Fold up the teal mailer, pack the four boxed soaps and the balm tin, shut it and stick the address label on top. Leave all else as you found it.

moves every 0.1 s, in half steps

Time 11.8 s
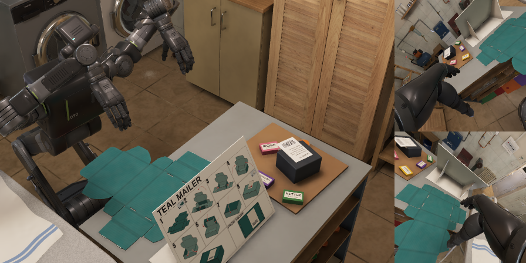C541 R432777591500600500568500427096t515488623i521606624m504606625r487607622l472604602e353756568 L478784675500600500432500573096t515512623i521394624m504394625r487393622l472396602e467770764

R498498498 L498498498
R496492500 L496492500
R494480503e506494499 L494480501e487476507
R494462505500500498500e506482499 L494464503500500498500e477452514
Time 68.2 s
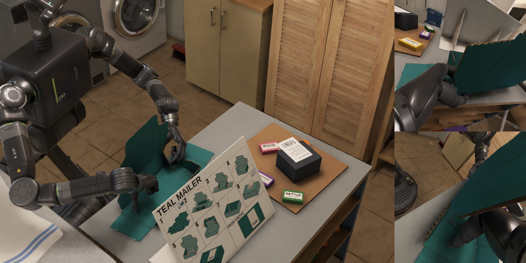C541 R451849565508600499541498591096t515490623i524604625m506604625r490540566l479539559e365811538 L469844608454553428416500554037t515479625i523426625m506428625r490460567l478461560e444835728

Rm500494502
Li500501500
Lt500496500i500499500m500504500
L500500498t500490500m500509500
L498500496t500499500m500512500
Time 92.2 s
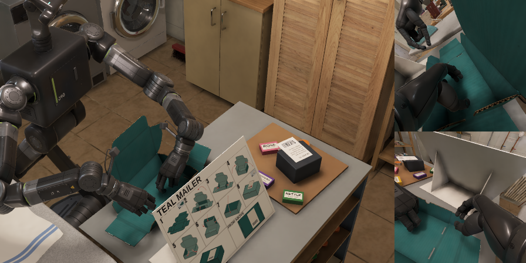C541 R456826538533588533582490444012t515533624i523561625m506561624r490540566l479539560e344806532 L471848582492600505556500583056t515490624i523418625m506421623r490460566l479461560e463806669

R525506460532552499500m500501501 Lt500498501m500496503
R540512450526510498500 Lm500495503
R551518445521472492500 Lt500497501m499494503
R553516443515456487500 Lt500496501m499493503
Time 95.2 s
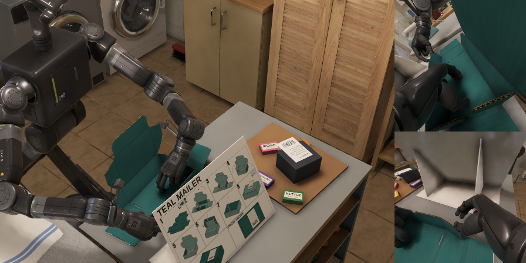C541 R464840531539572558583500444013t515533624i524561626m506562625r490540566l479539560e349814536 L471848583492600503556502583054t515487624i523418625m507418625r490460566l479461560e463807670

R500502502502498500500t501489500i500508500m500507500
R499502506504494500500t501484500i500511500m500510500 Lt500499501m498483503
R499504508504492498500t501485499i500508500
R499502508504492498500t500489499 Lt500499500
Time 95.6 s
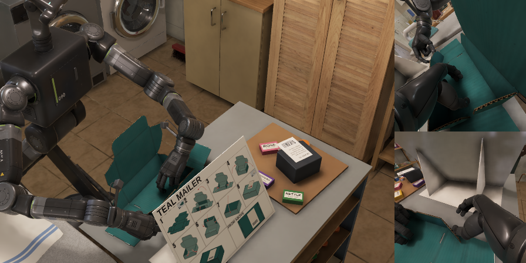C541 R463840532538571560585500447035t515521624i524571626m506571625r490540566l479539560e349814537 L471848583492600503556502583055t515487624i523418625m506418625r490460566l479461560e463807669

R497502516506490497500 Lm499483502
R496502528506490497500 Lt500499500
R502502542506498497500t500497501 Lt500500501
R511502553504508498500t500499501
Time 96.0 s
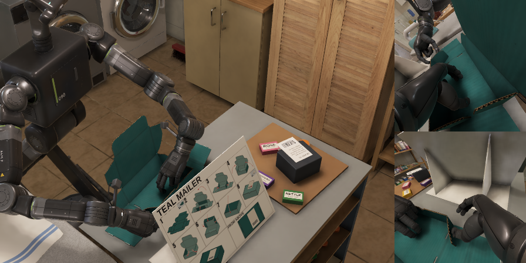C541 R462840538536568564587500451041t515516623i524572626m506572626r490540566l479539560e348816537 L471848582492600503556502583056t516488624i523418625m506417625r490460566l479461560e463807669

R523500554502512500500t500500501 Lt499500500
R528500550502512500500t501502501 Lt499500500
R525498532500510500500t501503501 Lm500486503
Rt501503501 Lt499500500
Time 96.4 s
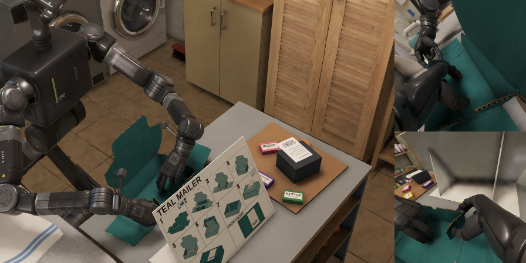C541 R466840547541567562583500445039t515517625i524572626m506572626r490540566l479539560e349817539 L471848582492600503556502583056t516488625i523418625m506416625r490460566l479461560e463807669

Rt501503500 Lt499501500
Rt501503500 L498530504506500501500m500487503
Lt498501500
Rt500501500i500495500m500496500
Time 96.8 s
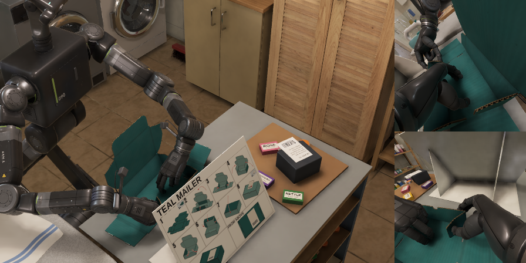C541 R467840547542567561583500444037t516520625i524572626m506572626r490540566l479539560e349818539 L471848582492600503556502583057t516488624i523418625m506416625r490460566l479461560e463807669

R504500502m500495500 Lm500487503
R504500504498500502500i500499500m500495500
R505500508m500494500
R505500508496500502500t500503499i500498499m500499499
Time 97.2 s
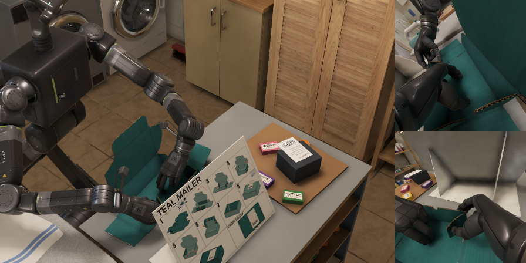C541 R467840548541568561583500444034t515520625i524571626m506567626r490540566l479539560e349817539 L471848582491600503556502583057t516489624i523418625m506417625r490460566l479461560e463807669

R505500508t501515497i499491498m500494497r500500498l500500498 Lm501488503
R505500506t503525493i499487497m500489495r500500497 Lt497500500m501488502
Rt503528491i498485496m499486494r500500497l501500497
Rt502517494m499489495r500500497
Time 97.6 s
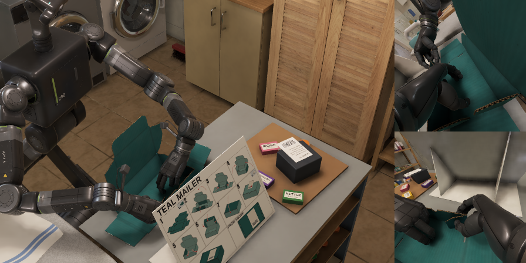C541 R467840549541569560583500444004t517541620i523560623m506559622r490540564l479539558e350818539 L471848582491600503555502583057t516489624i523418625m506417625r490460566l479461560e463807669

Rt500507499i499491498m500490497r500500497l501501497
Rt499501500i500494499m500493498r500500497
Rt500503499m500493497r500500497l500500498
Rt500506498i499495498m499493497r500500497l500500498 Lm500489503
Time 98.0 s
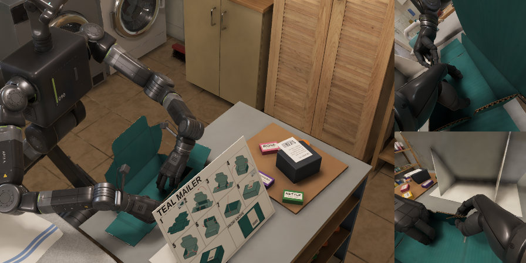C541 R467840549541569560583500444002t516539621i523557623m506557623r490540560l479540555e350818539 L471848582492600503555502583057t516489624i523418625m506417625r490460566l479461560e463807669

R502506502t500503499i499497499m500495498l500500498 Lt496501500
R502508502t500507498i499493498m500491497r500501498l500501498
R502512500498500502500l500501498
R502512502t500511497i499492498m499490497r500501499
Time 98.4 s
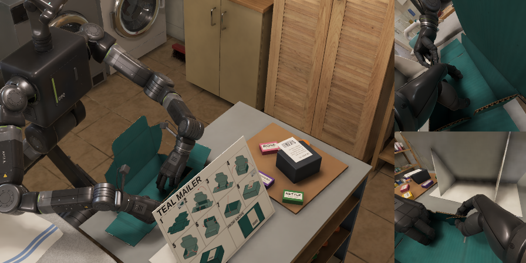C541 R468840549541569560583499444002t516539621i523556623m507556623r490541558l479541552e350818539 L471848582492600503555502583057t515489624i523418625m506417625r490460566l479461560e463807669

R500512502t500515495i499492497m499490496r500501499l500501499 Lm501489503
Rt500517494i499491497m499489495 L501530506
Ri499491496m499489494r499501499
Rt500518493i498489496m499487494r499501499 Lt496500499
Rr500502499 Lt496502499i500499500m501488502
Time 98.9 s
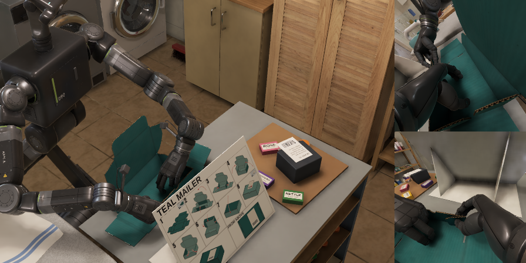C541 R467840548541569559583499444001t516539622i523555624m507555624r490542556l478542551e350818539 L471848582492600503555502583057t514489624i523418625m506417625r490460566l479461560e463807669

L504500504t496508499i500493500m501481501
L510456501t497510500i500492500m501479501
L514414499t500507500m500480500
L518388504502500500500t503501501m499503499e524438494
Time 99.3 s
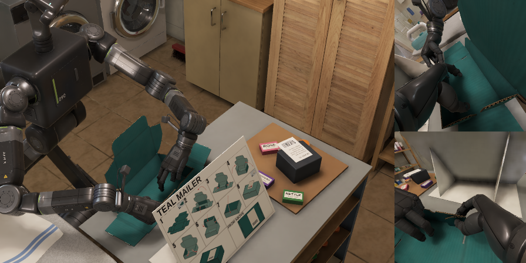C541 R468840548541569560583499444001t517539622i523555624m508554624r490543556l478542551e350818539 L473838582491599506556500583080t512498624i523410625m507396626r490460566l479461560e464803668

L525400528501488506500m499511499
L535424553497472516500m500511499
L541454579494454527500m500506500
R499512506 L545474597493440533500
